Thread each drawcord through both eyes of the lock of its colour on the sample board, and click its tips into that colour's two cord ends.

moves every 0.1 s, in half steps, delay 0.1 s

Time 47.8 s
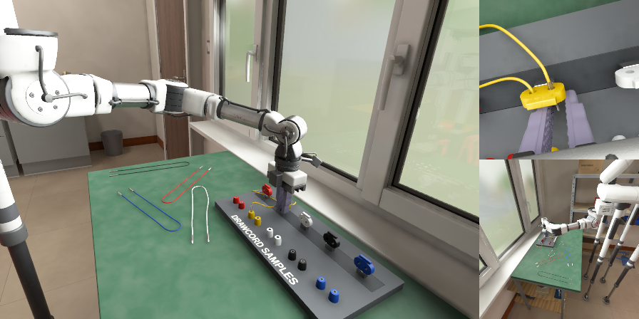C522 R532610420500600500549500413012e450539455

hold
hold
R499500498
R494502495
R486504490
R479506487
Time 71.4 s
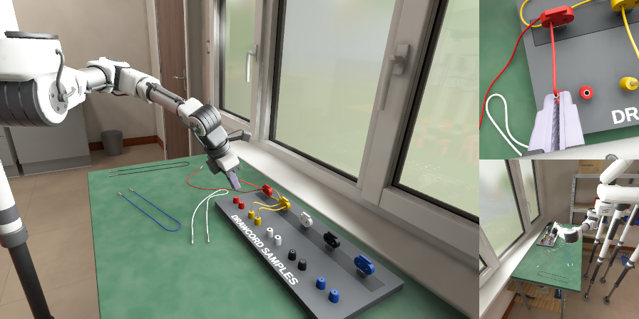C522 R499601435539589523549500413003e403526469

R502508499510500483500
hold
R500500500
hold
R500502500
R499506503
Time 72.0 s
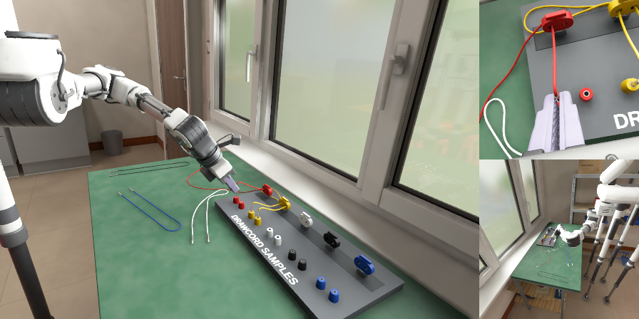C522 R499603435549583528549500413003e398532468

R499510503
R498512501e498502501
R498512501
R498510501
R500508500
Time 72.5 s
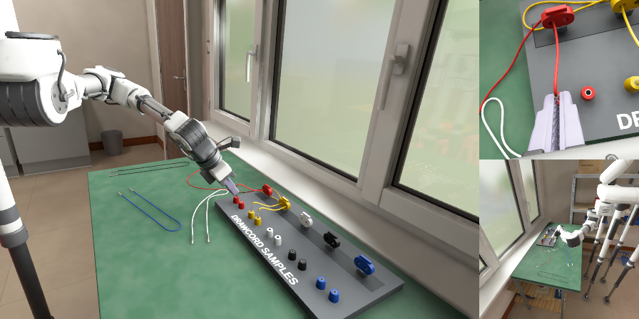C522 R499605435549583528549500413003e398533468

R500508500
R500510500
hold
hold
hold
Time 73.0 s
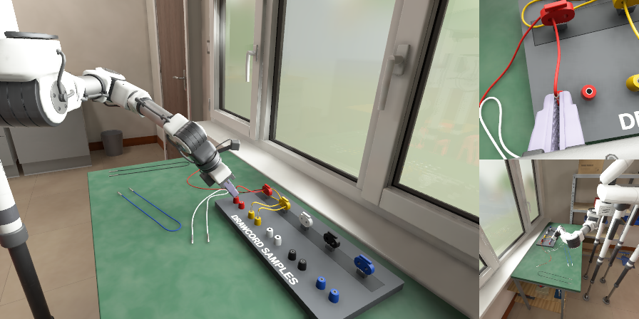C522 R498607435549583528549500413003e398534468

R500508500
R500512500
R500514500
R500518500498500501500
R500520500
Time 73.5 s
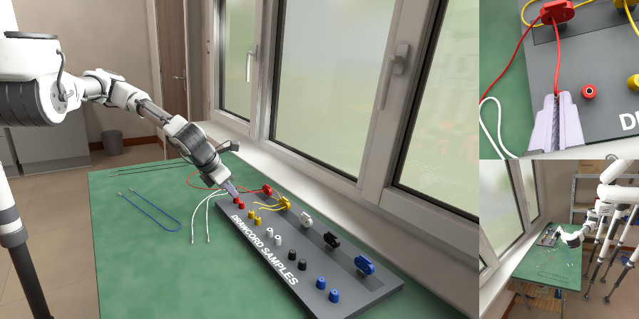C522 R498607435549582529549501413003e398535468

R500520500
R500514500
hold
hold
R500508500
R500502500498500504512
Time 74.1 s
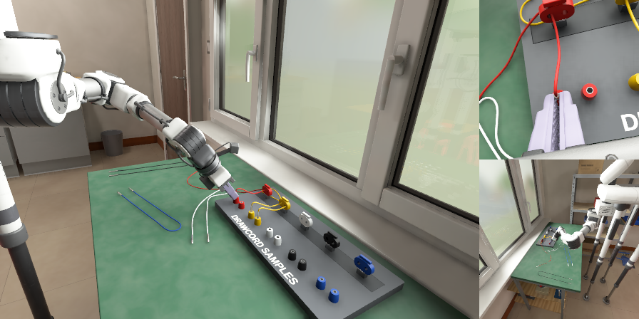C522 R498609435550582529549500413003e397537468

hold
hold
hold
hold
hold
